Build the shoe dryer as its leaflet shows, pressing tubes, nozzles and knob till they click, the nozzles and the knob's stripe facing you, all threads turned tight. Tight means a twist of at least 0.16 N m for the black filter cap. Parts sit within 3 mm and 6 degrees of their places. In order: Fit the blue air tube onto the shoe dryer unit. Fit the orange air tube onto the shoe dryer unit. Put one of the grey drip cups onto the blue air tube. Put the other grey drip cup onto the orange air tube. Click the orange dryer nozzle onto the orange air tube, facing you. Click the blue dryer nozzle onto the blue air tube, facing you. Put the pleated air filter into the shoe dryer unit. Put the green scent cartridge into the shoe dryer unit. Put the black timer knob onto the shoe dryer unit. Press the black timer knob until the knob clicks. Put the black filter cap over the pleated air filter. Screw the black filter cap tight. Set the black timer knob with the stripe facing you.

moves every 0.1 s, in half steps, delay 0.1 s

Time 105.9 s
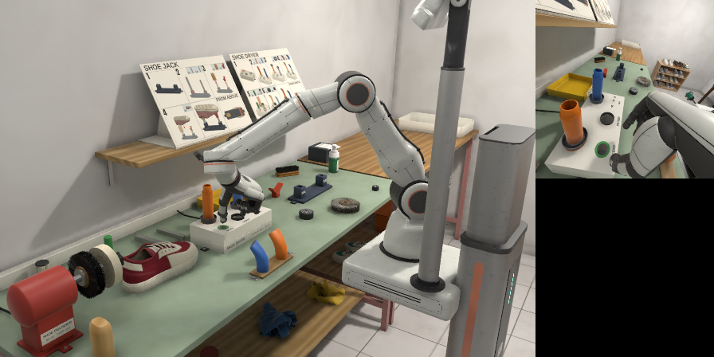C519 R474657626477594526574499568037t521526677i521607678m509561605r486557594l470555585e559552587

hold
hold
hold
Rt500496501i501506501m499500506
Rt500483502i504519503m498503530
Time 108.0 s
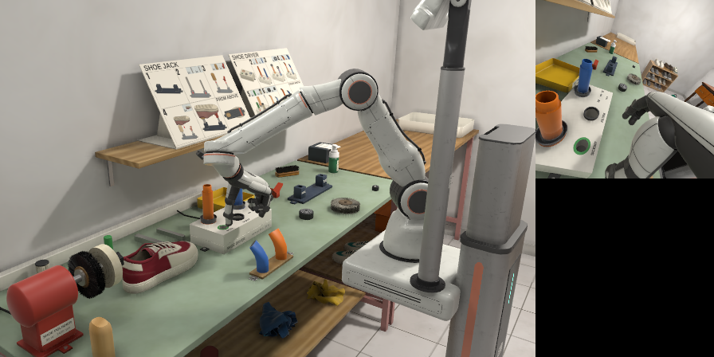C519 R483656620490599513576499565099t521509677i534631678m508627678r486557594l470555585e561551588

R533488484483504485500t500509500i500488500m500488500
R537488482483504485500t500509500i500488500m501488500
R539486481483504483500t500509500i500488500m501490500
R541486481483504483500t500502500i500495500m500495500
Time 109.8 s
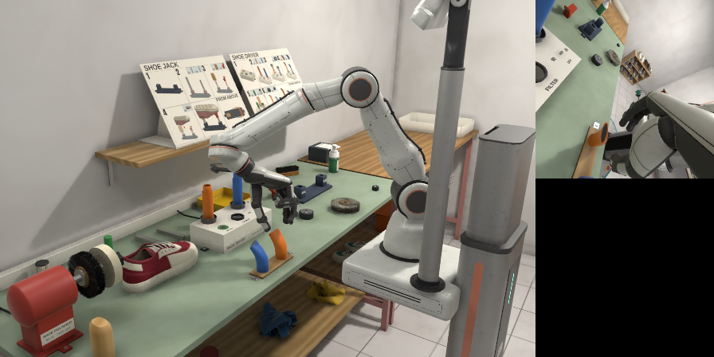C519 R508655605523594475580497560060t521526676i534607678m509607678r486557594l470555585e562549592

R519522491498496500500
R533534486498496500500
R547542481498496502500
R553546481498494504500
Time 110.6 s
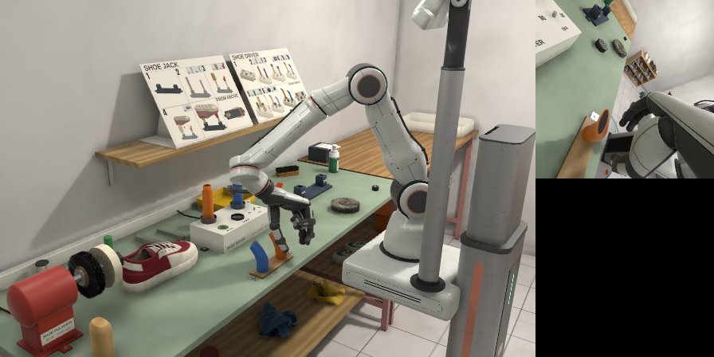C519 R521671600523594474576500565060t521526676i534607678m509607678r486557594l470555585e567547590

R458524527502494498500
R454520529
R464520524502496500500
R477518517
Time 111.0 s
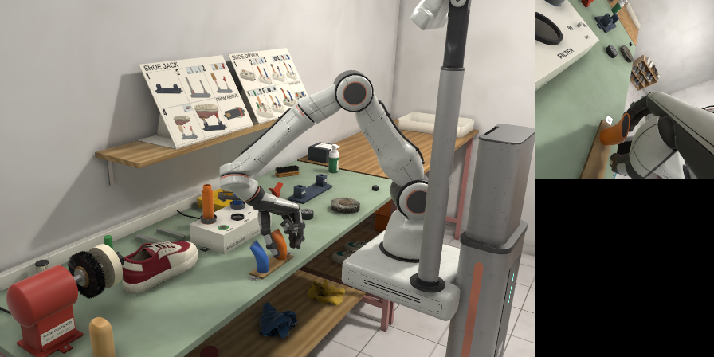C519 R513677605525594476573498568060t521526676i534607678m509607678r486557594l470555585e559552591

R489516507
R498510502
hold
hold
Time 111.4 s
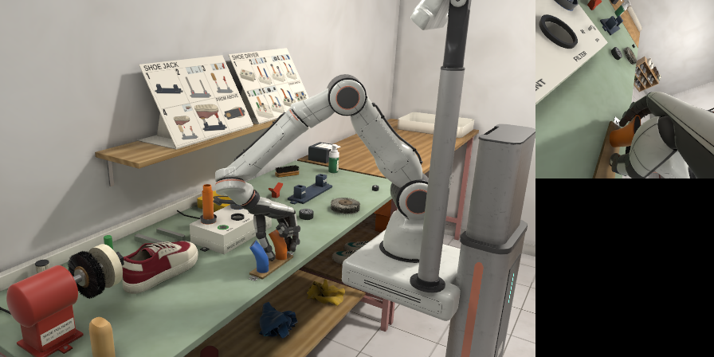C519 R511680606526594476573498569060t521526676i534607678m509607678r486557594l470555585e554555591

hold
hold
Rt500505500i500496500m500495500
hold
Rt500505500i500496500
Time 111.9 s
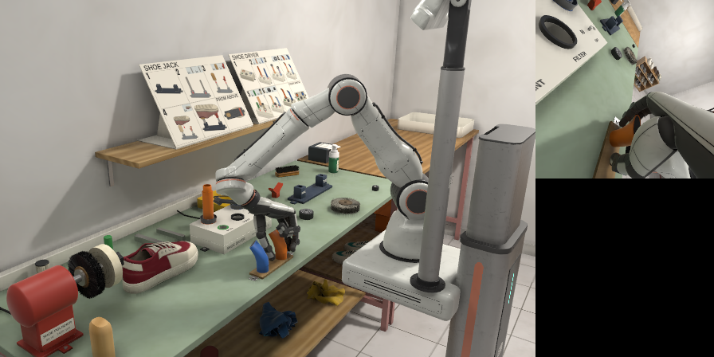C519 R511680606525594476573498569055t522528677i534605678m509604678r486557594l470555585e555555591

Rt500504500i500496500m500496500
Rt500504500i500496500m500496500
Ri500496500m500496500
Rt500504500i500496500m500496500
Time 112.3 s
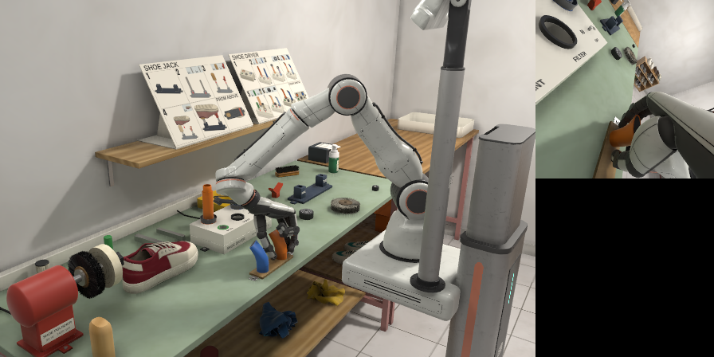C519 R511680606525594476573498569045t522533677i533600678m509599678r486557594l470555585e555555591

Rt500504500i500496500m500496500
Rt500504500i500496500m500496500
Rt500504500i500496500m500496500
Rt499504500i500496500m500496500
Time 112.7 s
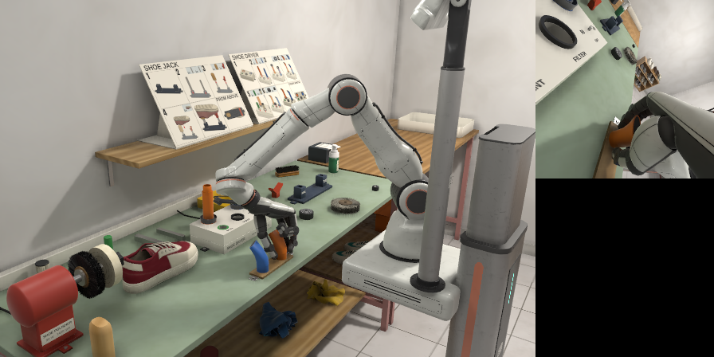C519 R511680606525594476573498569036t522537677i534595678m509594678r486557594l470555585e555555591

Rt499504500i500501500m500496500
Rt500504500i500501500m500495500
Rt501507498i500496499m500497499r500500499l500501499
Rt501513496i499492498m500495497r500500496l501500496
Rt501509498i499494499m500496498l501501496
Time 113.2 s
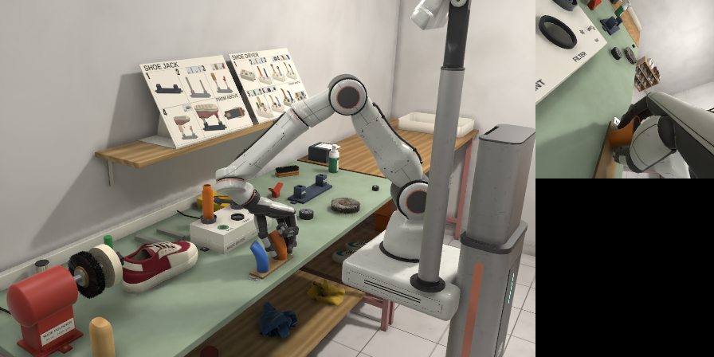C519 R511680606525594476573498569031t521540677i534595678m509591678r486557594l470555585e555555591

Rt501510498i499494499m500495498r500500496l501501496
Rt501512497i499493499m499494498r500500496l501501496
Rt501514496i499493498r500500496
Rt501515496i499492498m500493497r500501496l500501497
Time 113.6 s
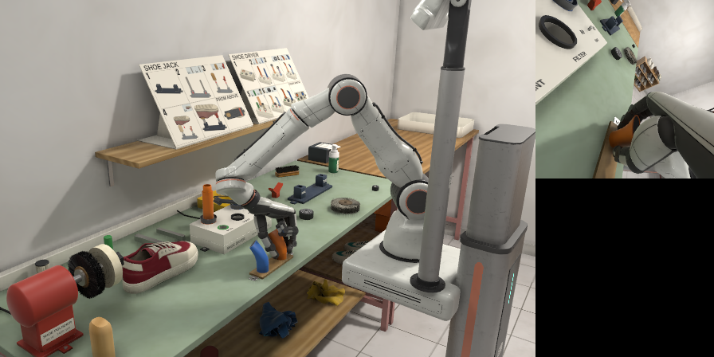C519 R511680606525594476573498569029t522541676i534593678m509591677r486557588l470557579e555555591

Rr500501496l500501497
R502492500i499491498m500493498r500501496l500501497
R502478502
R500464502r499501497l500501497
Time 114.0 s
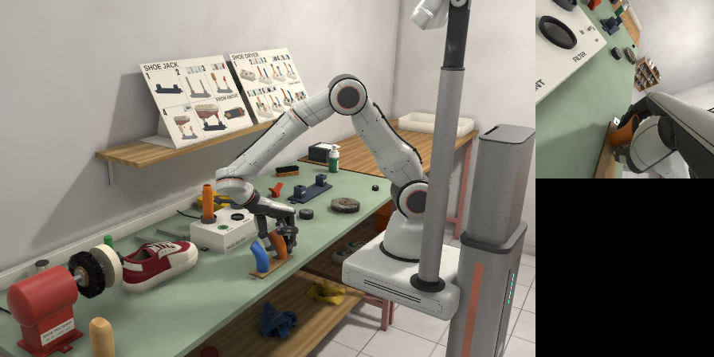C519 R511679606525594476573498569029t521542676i534593678m509590677r486558583l470558575e555554591

R500454500500498500500
R496452502500490500500t502516496m500493497r499502498l500501498
R488458505500480500500
R479466509500470500500t502518495i498490497m500492497r500502499
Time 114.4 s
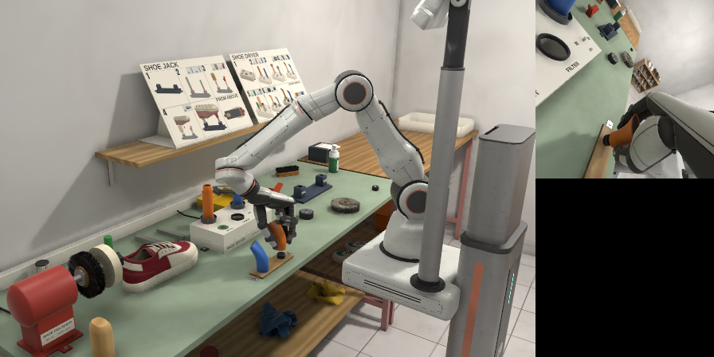C519 R510670607526594477570498571028t521542676i534593678m509590678r486559580l469559572e559551591

R477472511500466500500t502520495i498489497m500491497r500502499
R477472511500464500500t502521494i498488497
R477474511500462500500
R477476511502462500500m499490496
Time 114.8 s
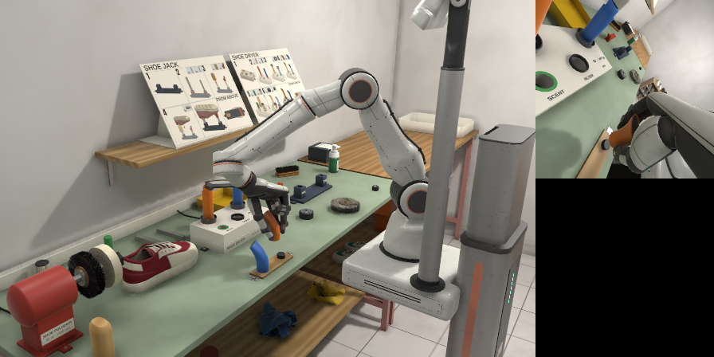C519 R505663609531594484551498586028t522542676i534593678m509590677r486561579l469559572e562550589

R475478510502464502500
R477480511500464502500
R477480511500462502500
R477480511500462502500
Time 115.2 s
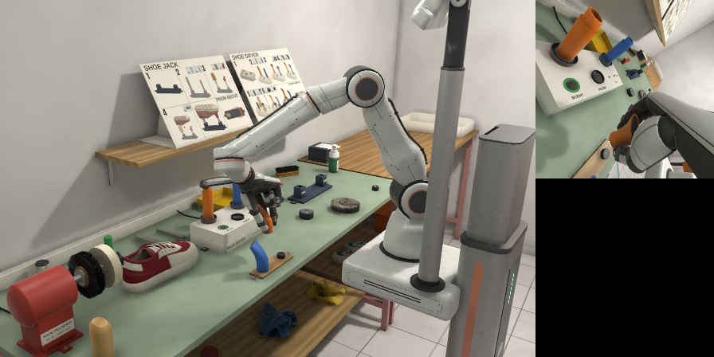C519 R499659612534594493524498597028t522542676i534593678m508589677r486561579l469559572e565548587

R477480511500464502500
R477482511500464502500
R477480511500464502500
R479480511502464502500
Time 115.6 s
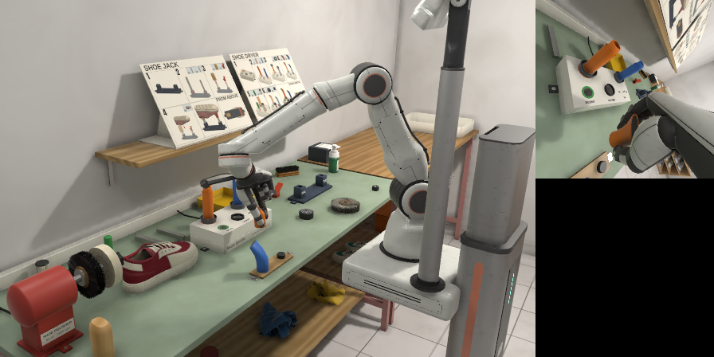C519 R494655615534594503496498600028t522542676i534593678m508589677r486561579l469559572e570546586

R479480511500464502500
R479482509500462502500
R477482511500462502500
R477482511500464502500
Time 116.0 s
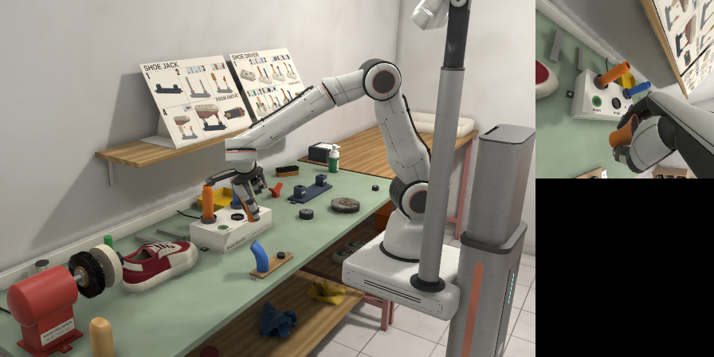C519 R488651618532594513468498595028t522542676i534593678m508589677r486561579l469559572e575543587

R479480513500464504500
R479480511500464504500
R479480511500464502500
R479480511500464502500
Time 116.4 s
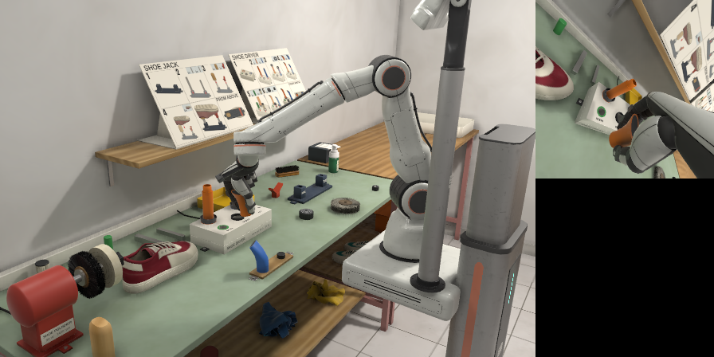C519 R483647620527594521443498582028t522542676i534593678m508589677r486561579l469559572e582541588

R481480511500462502500
R481478511498462504500m500492497
R479476513498464504500
R481476511498464502500
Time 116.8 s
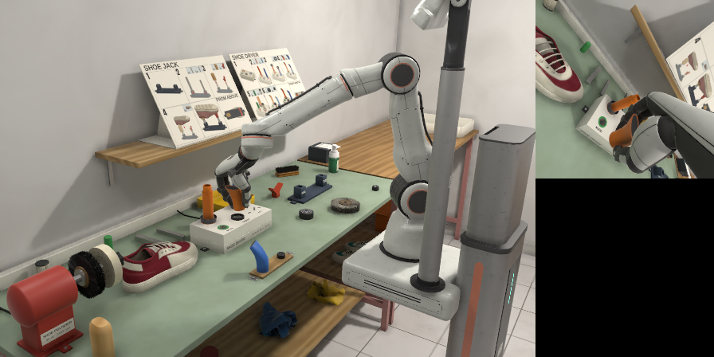C519 R477643623519594528422498562028t522542676i534593678m508589677r486561579l469559572e588539589

R481476511500464502500
R481476511500464504500
R481476511498464502500
R481474511498464502500
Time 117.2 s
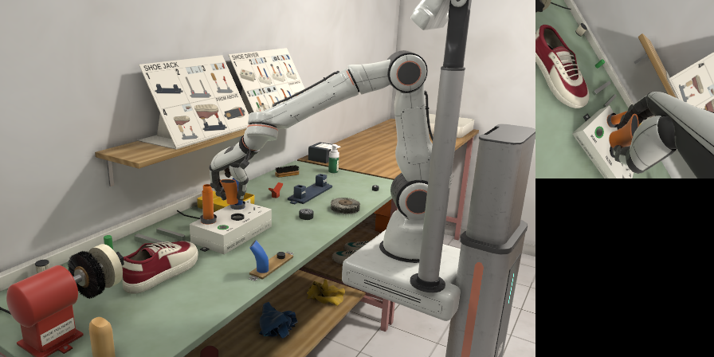C519 R472638625510594532407497538028t522542676i534593678m508589677r486561579l469559572e593539590

R479474509498462502500
R481474509498464502500
R483476511498466502500
R483478511498468502500
